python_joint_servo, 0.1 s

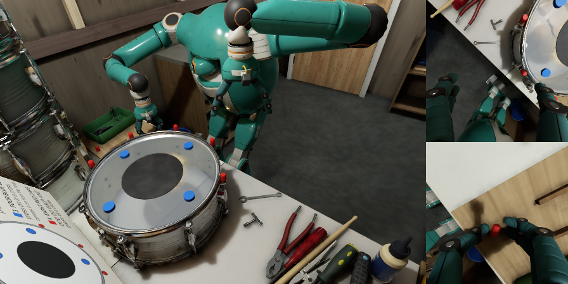R joints 84 46 -63 114 71 -95 105, 429 -83 780, 3 -2 -100, 92 -39 3, 26, tips 0 -22 146, 12 21 146, -12 21 147. L joints 110 106 -63 123 -66 99 -1, 374 346 1028, 1 1 -100, 68 -73 0, 126, tips 0 75 146, 12 -74 146, -12 -74 146. Torso joints 404. Base. Camera 825 676 1378, -55 -54 -64, -66 75 -7
right.servo_j([1.462, 0.807, -1.098, 1.984, 1.238, -1.660, 1.833])
right.gripper.move(0.026)
right.move_thumb(0.000, -0.022, 0.146)
right.move_index(0.012, 0.021, 0.146)
right.move_middle(-0.012, 0.021, 0.147)
left.servo_j([1.922, 1.858, -1.106, 2.155, -1.149, 1.721, -0.014])
left.gripper.move(0.126)
left.move_thumb(0.000, 0.075, 0.146)
left.move_index(0.012, -0.074, 0.146)
left.move_middle(-0.012, -0.074, 0.146)
torso.move(0.404)
base.move(0.000, 0.000, 0.000)

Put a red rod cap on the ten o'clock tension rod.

right.servo_j([1.459, 0.805, -1.100, 1.983, 1.233, -1.657, 1.832])
right.move_middle(-0.012, 0.022, 0.147)
